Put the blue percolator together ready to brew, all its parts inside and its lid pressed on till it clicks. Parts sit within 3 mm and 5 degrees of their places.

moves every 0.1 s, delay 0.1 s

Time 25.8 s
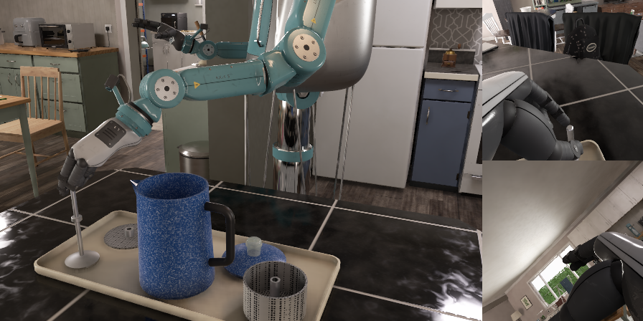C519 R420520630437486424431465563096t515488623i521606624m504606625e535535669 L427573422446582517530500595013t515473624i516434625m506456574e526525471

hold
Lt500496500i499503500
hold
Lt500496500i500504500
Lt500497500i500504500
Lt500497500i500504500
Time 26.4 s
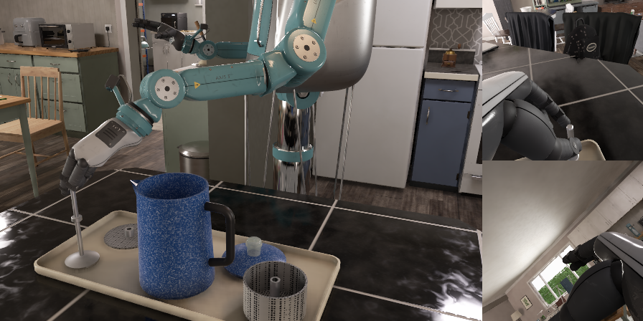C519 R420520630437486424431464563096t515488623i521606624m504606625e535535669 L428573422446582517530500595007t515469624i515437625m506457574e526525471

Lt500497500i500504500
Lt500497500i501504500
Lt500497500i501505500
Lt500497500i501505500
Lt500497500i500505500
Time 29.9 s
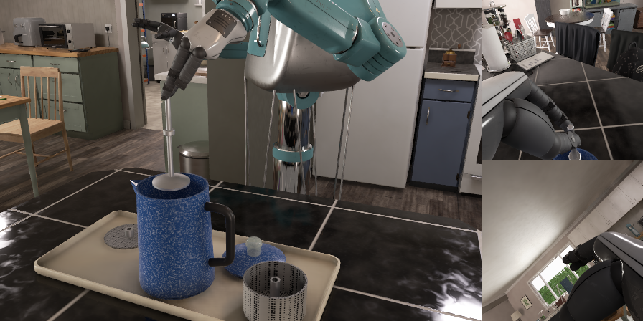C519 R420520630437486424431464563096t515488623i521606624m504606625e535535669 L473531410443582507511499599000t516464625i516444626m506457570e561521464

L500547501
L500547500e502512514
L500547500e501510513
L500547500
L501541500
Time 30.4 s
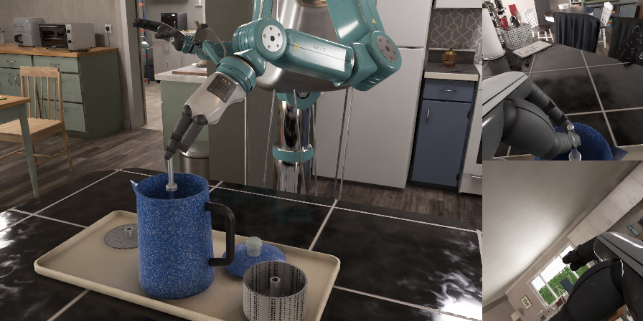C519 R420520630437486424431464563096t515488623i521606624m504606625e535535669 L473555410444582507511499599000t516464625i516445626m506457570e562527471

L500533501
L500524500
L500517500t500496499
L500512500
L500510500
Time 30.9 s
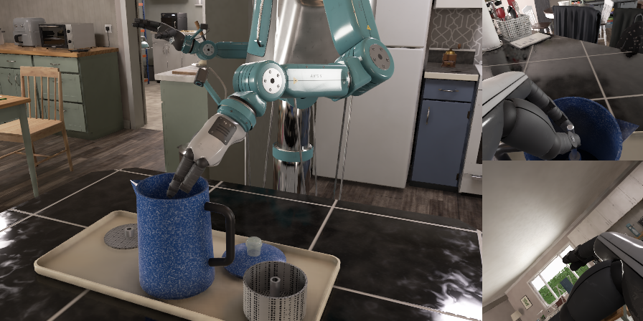C519 R420520630437486424431465563096t515488623i521606624m504606625e535535669 L473569410443582507511499599000t516464625i516445626m506457570e561531476

L500506500
hold
hold
Lt500497499i501503499
Lt500499500i500501500
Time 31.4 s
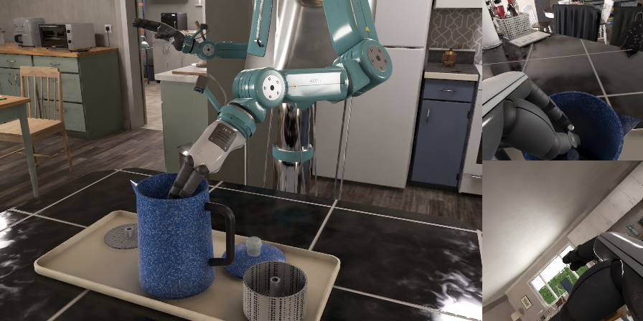C519 R420520630437486424431464563096t515488623i521606624m504606625e535535669 L473572410443582507511499599000t515464625i516445626m506457570e560531477

Lt500501500i500499500
Lt500501500
Lt500502500i499498500
Lt500503500i499497500
Lt500505500i499493500m500500501
Lt500507500i499492500m500500502
Lt500505500m500500502
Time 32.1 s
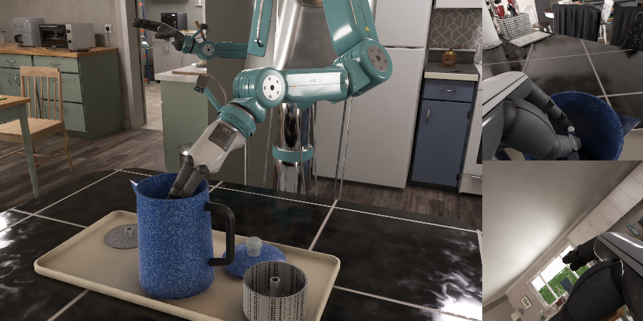C519 R420520630437486424431464563096t515488623i521606624m504606625e535535669 L473571410443582507511499599004t515468625i516441626m506456570e560531477

L500501500t500502500m500500502
Lm500500502
Lm500500502
Li500500499
hold
L500498500
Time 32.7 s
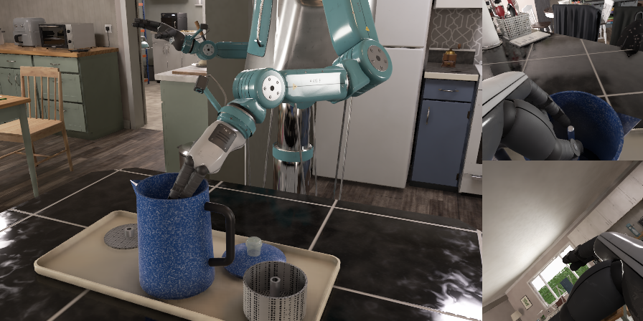C519 R420520630437486424431465563096t515488623i521606624m504606625e535535669 L473572410443582507511499599011t515472625i515435625m506456574e560531477

L500491500
L502483499
L507475497500499499500
L515472494501497498500
L529483489500495497500
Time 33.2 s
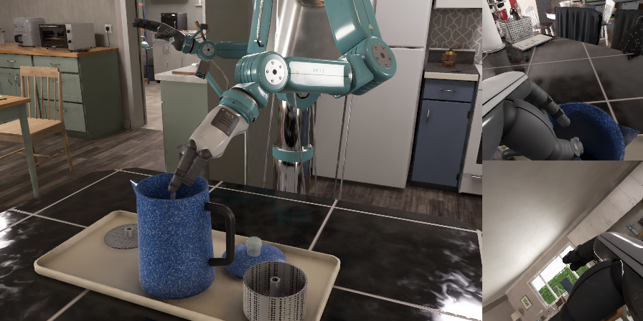C519 R420520630437486424431465563096t515488623i521606624m504606625e535535669 L475564409444583506510499600011t515472625i515435625m506456574e562530475

L540500484500494496500e523493500
L546510482500493495500e523493502
L547512481500492495500
L546513481500492495500
L545516481500492495500
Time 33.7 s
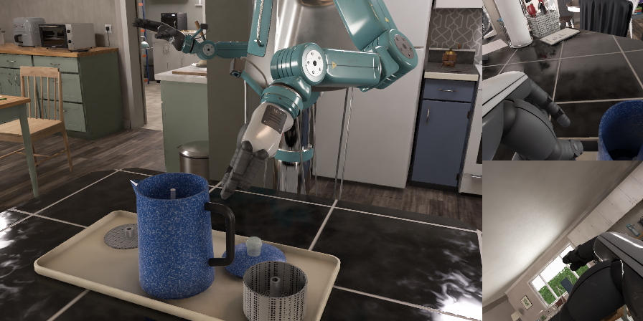C519 R420520630437486423431464563096t515488623i521606624m504606625e535535669 L496565400450587500497498600011t515472625i515435625m506456574e572527476

L541518483500491494500
L535521485500491494500
L526523488500493495500
L519524490499494496500
L512526493499495497500
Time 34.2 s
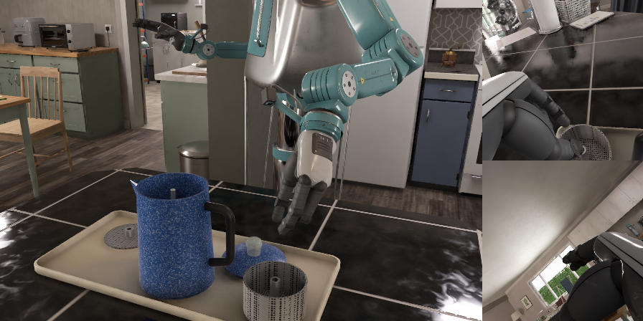C519 R420520630437486423431464563096t515488623i521606624m504606625e535535669 L515575392458591494484499599011t515472625i515435625m506456574e575526478

L507527496500495497500
L503522497500496497500
L500516498500497498500
L499509499
hold
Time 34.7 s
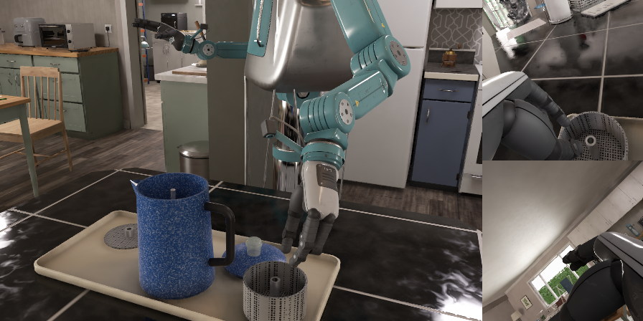C519 R420520630437486424431464563096t515488623i521606624m504606625e535535669 L517587390463592491477500597011t515472625i515435625m506456574e570530479

hold
hold
L497506500t500503499i500496500
L495512500
L493517499t500503500
L493518498e488502496
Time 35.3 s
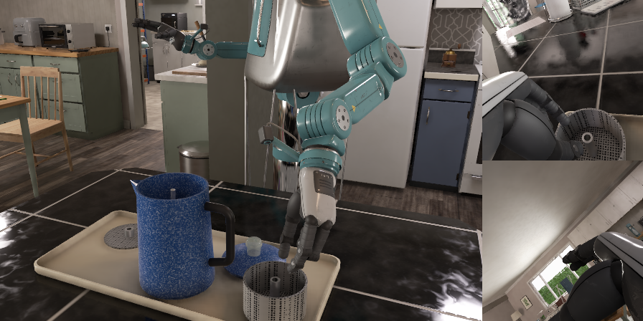C519 R420520630437486424431464563096t515488623i521606624m504606625e535535669 L516589390463592491477500597014t515474624i515433625m506456574e568531479

L493517498e489501496
L494514499
L495511499
L496508499
hold
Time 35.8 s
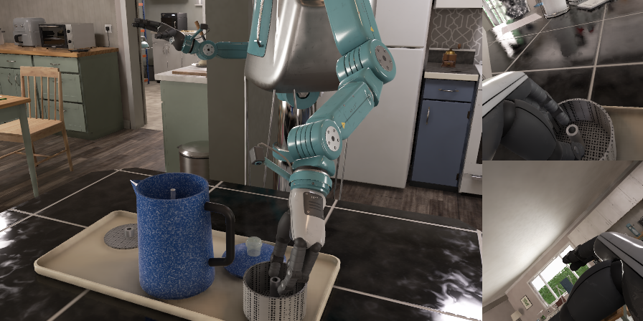C519 R420520630437486424431464563096t515488623i521606624m504606625e535535669 L513597390463592491477500597017t515476625i515431625m506456574e562531477

L499502500
hold
hold
hold
Lt501494500i500504500
L501500500
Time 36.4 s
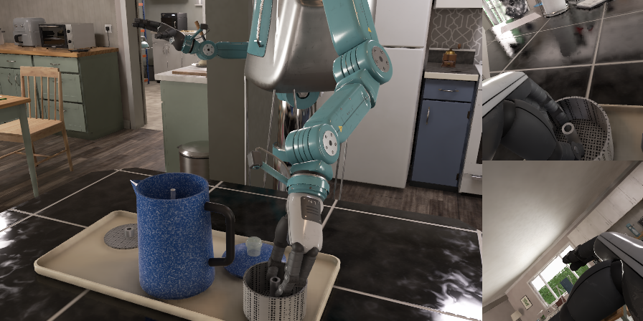C519 R420520630437486424431465563096t515488623i521606624m504606625e535535669 L512599389463592491477500597016t515475625i515432625m506456574e561532477

Lt500494500
Lt500495500i500504500
Lt500495500i500504500
Lt500495500i500504500
Lt500495500i500504500
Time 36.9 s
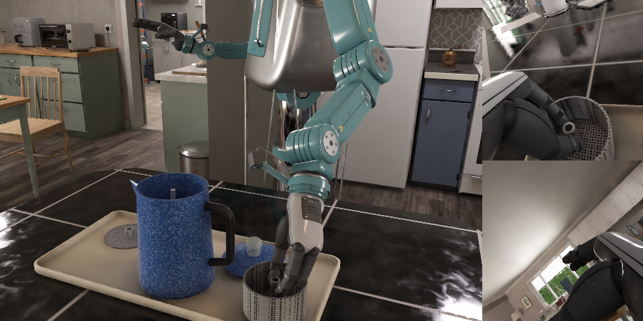C519 R420520630437486424431464563096t515488623i521606624m504606625e535535669 L513599389463592491477500597005t515467625i515438625m506456574e561532477

Lt499500500i501504500
Lt500497499i500503499
Lt501493497i501506498m500500497
L500495500t501492497
L500485500t501491497i501507498m500500497
L500473500500501500500t500492498m500500497
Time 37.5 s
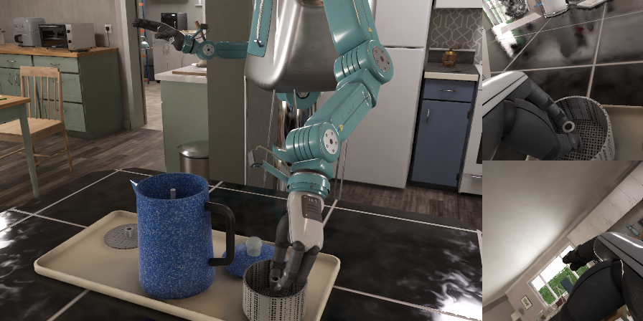C519 R420520630437486424431464563096t515488623i521606624m504606625e535535669 L513597389463592491477500597002t515464624i516440625m506456571e561532477

L500463499500502500500m500500497
L500454499500505500500m500500497
L500447499500507500500t501492498i501508498m500500497
L499443500500507500500m500500497e524480487
L499442500500508500500m500500497
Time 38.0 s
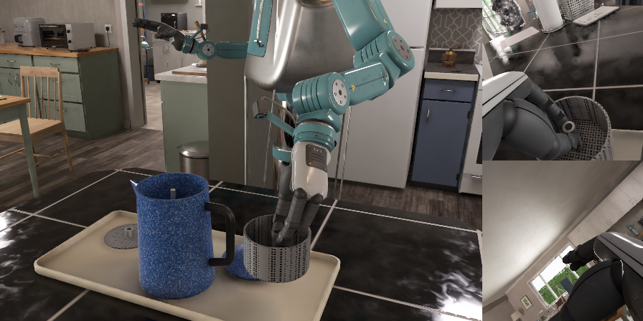C519 R420520630437486424431464563096t515488623i521606624m504606625e535535669 L513575389463592494484500599001t515464624i515440625m506456567e570527475

L494444503500509500500
L486448506501510500500m500500497
L476458511501510500500
L467472516500509500500
L461486520500508500500e489495490
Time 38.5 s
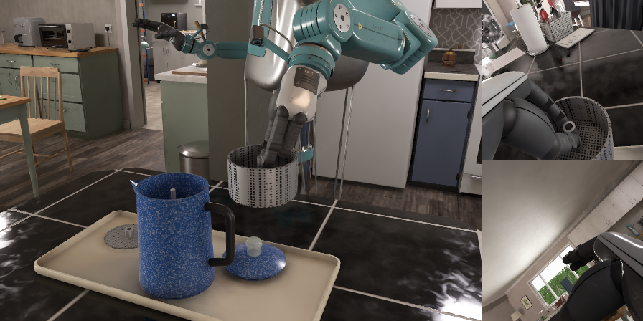C519 R420520630437486424431464563096t515488623i521606624m504606625e535535669 L506550393462593500500500600001t515464624i515440626m507456563e577518468

L459497521500508500500e486498491
L458504521500507501500e483501492
L458508521500507501500
L460508520501506500500
L464507518500505500500
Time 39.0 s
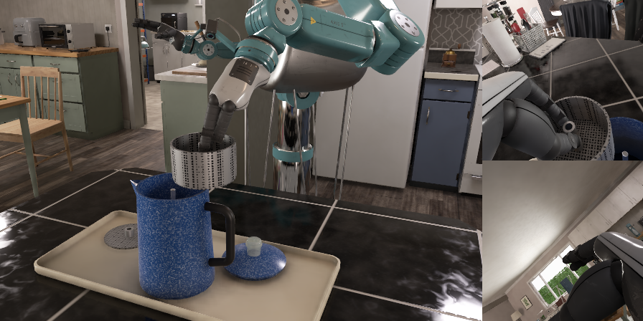C519 R420520630437486424431464563096t515488623i521606624m504606625e535535669 L484550404462593504513500599001t515464624i515440626m507456563e569517464

L471506515500504501500
L480505511500504501500
L488503507
hold
hold
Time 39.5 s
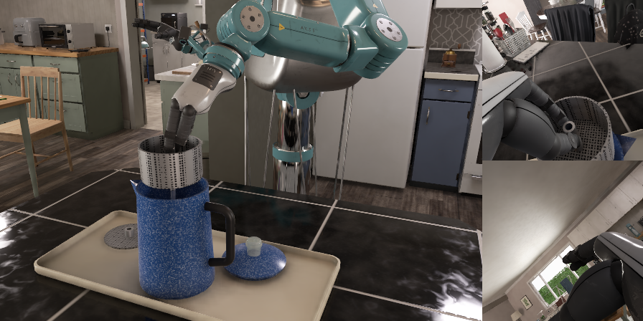C519 R420520630437486424431465563096t515488623i521606624m504606625e535535669 L473552410462592507519500598001t515464624i515440626m507456563e561519463

hold
L501505501499500501500
L502510502498500501500
L501512502
L500511501499500500500
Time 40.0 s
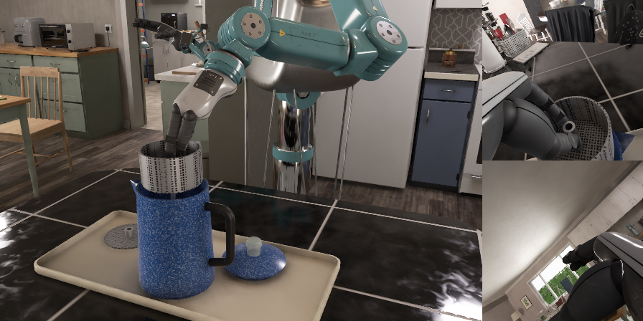C519 R420520630437486424431465563096t515488623i521606624m504606625e535535669 L473555410462592505519502598001t515464624i515440626m507456563e562520464

L500509500
L500507500
L500507500
L500508500
L500513500
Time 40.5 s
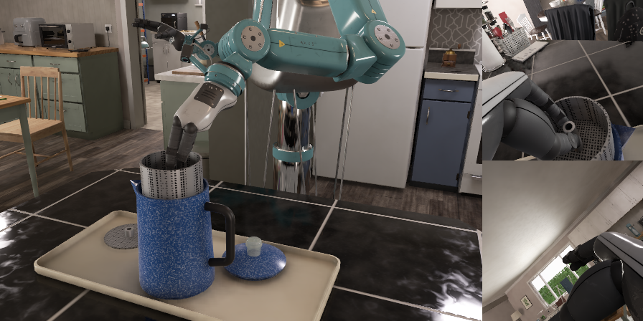C519 R420520630437486424431464563096t515488623i521606624m504606625e535535669 L473559410462592505519503598001t515464624i515440626m507456563e561522466

L500520500
L500525500
L500526500
L500521501
L501515500
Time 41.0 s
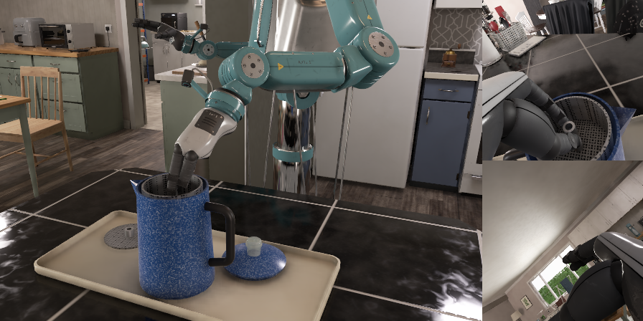C519 R420520630437486424431464563096t515488623i521606624m504606625e535535669 L473570410462592505519502598001t515464624i515440626m507456563e560525468

L500511500e500501501
L500509500
L500505500
hold
hold
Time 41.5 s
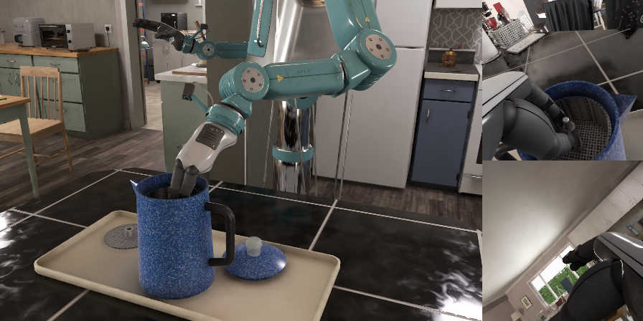C519 R420520630437486424431464563096t515488623i521606624m504606625e535536669 L473575410462592505519503598001t515464624i515440626m507456563e559526469

hold
Lt501496499i501504499
Lt501500500i500501500
Lt500501500i500499500
Lt500502500i500498500
Lt500502500i500498500
Lt500503500i500497500
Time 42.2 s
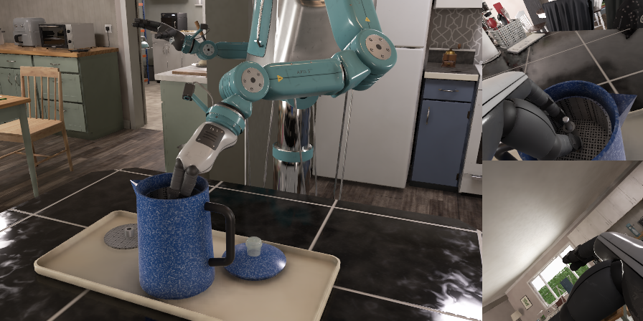C519 R420520630437486424431465563096t515488623i521606624m504606625e535536669 L473575411462592505519503598005t516467625i516438626m507456563e559526470

Lt500508500i500493500m500499503
Li500495500m500501504
Lm500501508
Lm500501507
Lm500500506
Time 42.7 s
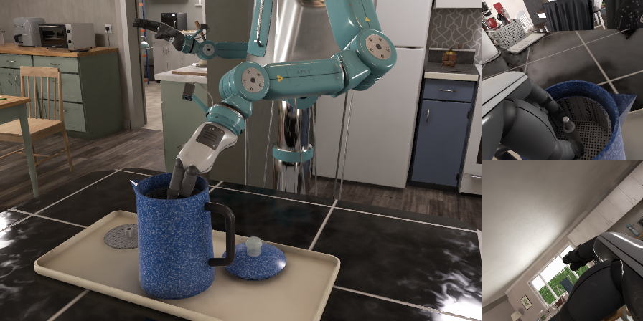C519 R420520630437486424431464563096t515488623i521606624m504606625e535536669 L473575411462592505519503598015t515474625i516432626m507457569e559526470

Lm500500502
L500495500m500500502
L500487500
L500476501
L498466502
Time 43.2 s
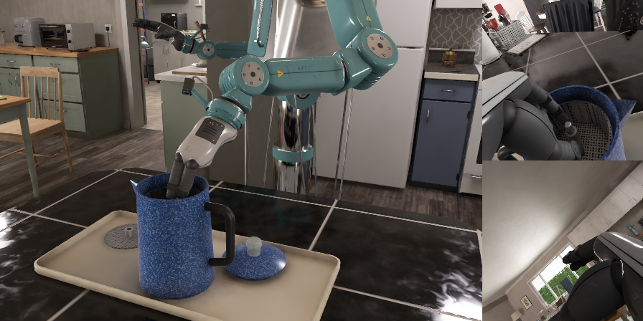C519 R420520630437486424431464563096t515488623i521606624m504606625e535536669 L473571411462592505519503598015t515475625i516432626m507457574e560526469

L493468511500500501500
L484481526501501503500
L477496539502501504500e494511512
L474505543502501505500
L475514542502501505500
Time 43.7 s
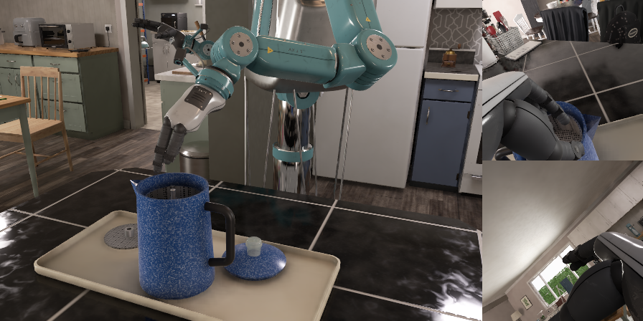C519 R420520630437486424431465563096t515488623i521606624m504606625e535535669 L466562422458590506519502598015t515475625i516432626m507457574e560526470

L476521538502502505500
L480525531502502505500
L485527523501501504500
L489529516501501504500
L491529511501501504500
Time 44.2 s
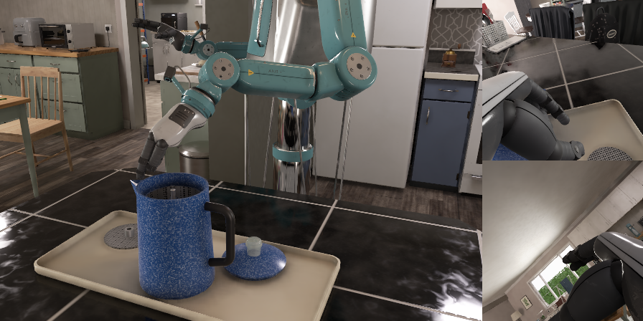C519 R420520630437486424431465563096t515488623i521606624m504606625e535535669 L455573439451587510521501598015t515475625i516432626m507457574e554535481

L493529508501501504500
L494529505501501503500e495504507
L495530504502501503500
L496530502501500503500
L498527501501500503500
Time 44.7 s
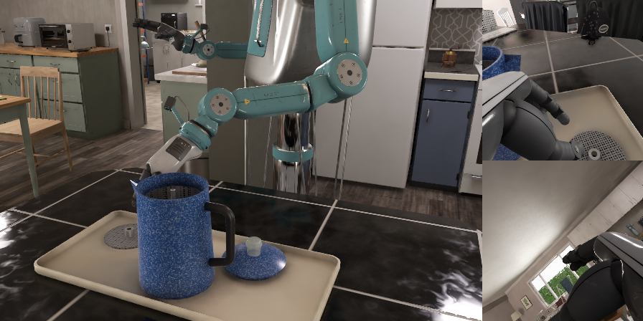C519 R420520630437486424431465563096t515488623i521606624m504606625e535535669 L451588442446583513523500597015t515475625i516432626m507457574e551538486

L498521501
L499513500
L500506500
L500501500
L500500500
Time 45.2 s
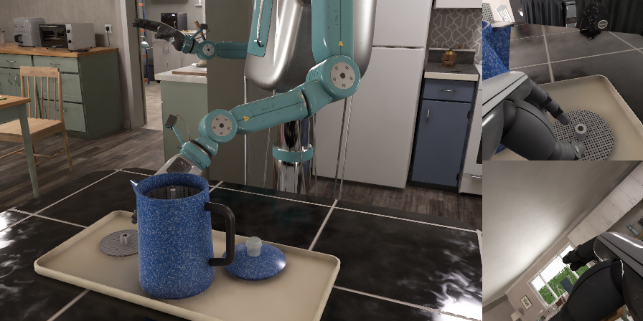C519 R420520630437486424431465563096t515488623i521606624m504606625e535535669 L451596442444582513523500597015t515475625i516432626m507457574e548539489

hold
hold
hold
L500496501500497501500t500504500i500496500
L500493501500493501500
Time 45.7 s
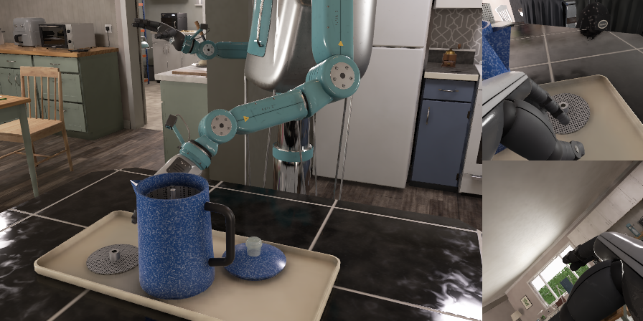C519 R420520630437486424431464563096t515488623i521606624m504606625e535535669 L451596442444582513523500597015t515475625i516431626m507457574e548539489

L500488501500488500500
L500485501500484500500e490508523
L501486501500482500500e489506519
L502489499500481500500e489503511
L502495496500480500500e488500503
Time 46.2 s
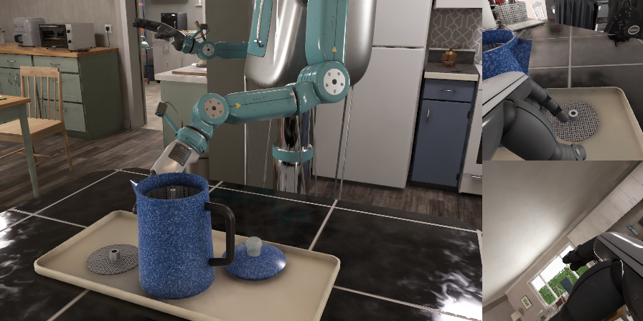C519 R420520630437486424431465563096t515488623i521606624m504606625e535535669 L451590442442581499498500600021t515479625i516428626m507457574e545543498

L502502493500480500500e486499498
L501510492500480499500e481498497
L498514493500481499500e476497498
L495514495500483500500e474496498
L494512496500486500500e476495496
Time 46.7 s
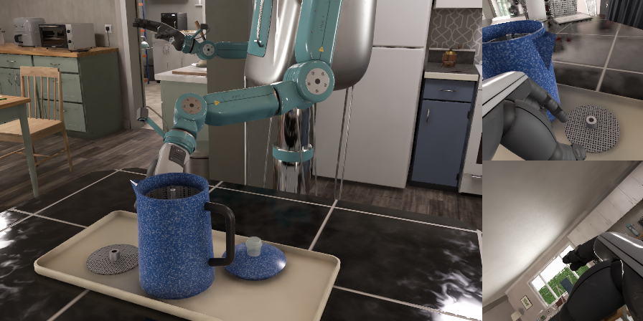C519 R420520630437486424431464563096t515488623i521606624m504606625e535535669 L451593438446582479464500593021t515479625i516428626m507457574e536542498

L496508497500489500500e481495495
L497505498499493500500e487495496
Le493497498
L500501500500499500500
hold
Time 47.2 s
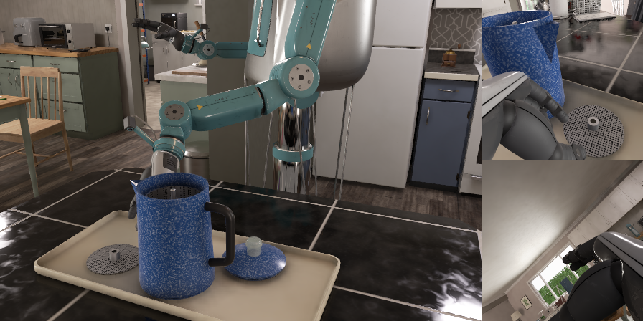C519 R420520630437486424431465563096t515488623i521606624m504606625e535535669 L450596437449581471451500587021t515479625i516428626m507457574e528540497

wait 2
R500501500
R500504500e500504502 Le501505499
R500509500e499509503 L500499500e502511499
R500514500e499513503 L500499500e504516499
R500516500e499516502 Le504518499
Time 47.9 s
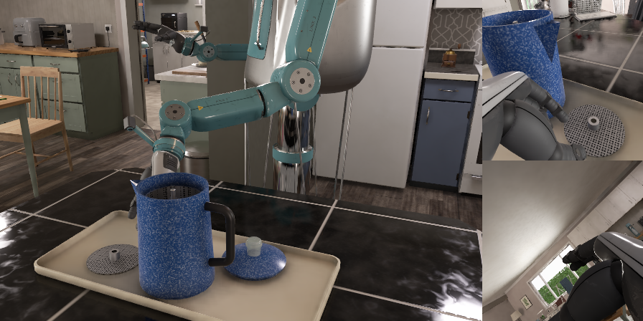C519 R420523630437486424431465563096t515488623i521606624m504606625e535537670 L450596437449581471451500587021t515479625i516428626m507457574e529542497

R500518500e499518502 Le503519499
R500518500e499518502 L500500500e503520499
R500518500e499517502 Le502519498
R500516500e499515502 Le501517498
R500513500e500512502 L500501500e501513498
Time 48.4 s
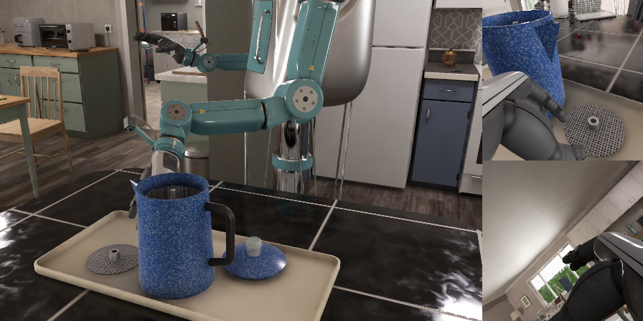C519 R420532630437486424431465563096t515488623i521606624m504606625e534545671 L450596437449581471451500587021t515479625i516428626m507457574e531551496

R500509500e500508502 Le500509499
hold
hold
hold
hold
hold
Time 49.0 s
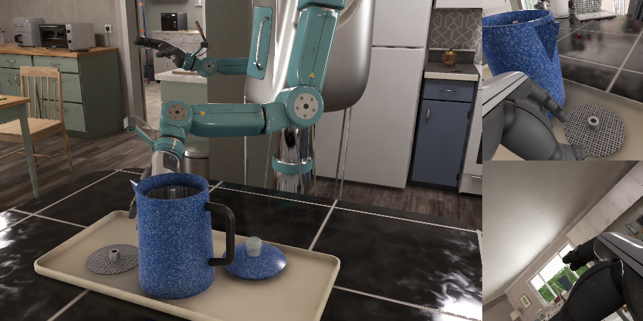C519 R420535630437486424431465563096t515488623i521606624m504606625e534549672 L450596437449581471451500587021t515479625i516428626m507457574e531555496

L500493500500502498500
L500485499500505495500
L499475499501509492500
L499468499501513490500
L499462499500515489500
